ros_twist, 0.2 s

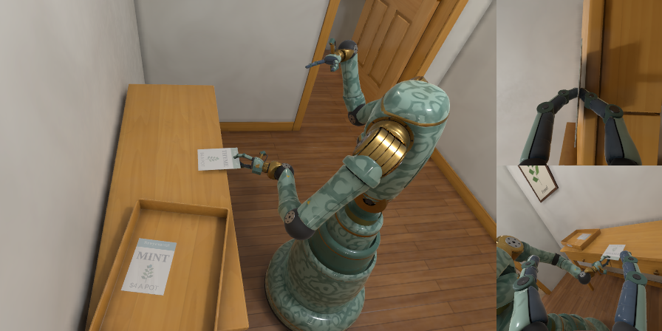R 344 -107 286, 11 99 -7, 92 -13 -36, 83, tips 0 -50 96, 0 49 97. L 440 178 9, 94 33 0, 0 0 -100, 0, tips 0 3 96, 0 -4 96. Camera 34 823 779, 33 -61 -72, -80 -58 12

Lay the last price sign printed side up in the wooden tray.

right_twist: {linear: {x: 0.000, y: 0.000, z: 0.000}, angular: {x: 0.00, y: 0.00, z: 0.00}}
right_gripper: {position: 0.083}
right_thumb: {thumb_x: 0.000, thumb_y: 0.000, thumb_z: 0.000}
right_index: {index_x: 0.000, index_y: 0.000, index_z: 0.000}
left_twist: {linear: {x: -0.013, y: 0.015, z: 0.146}, angular: {x: 0.00, y: 0.00, z: 0.00}}
left_gripper: {position: 0.000}
left_thumb: {thumb_x: 0.000, thumb_y: 0.000, thumb_z: 0.000}
left_index: {index_x: 0.000, index_y: 0.000, index_z: 0.000}
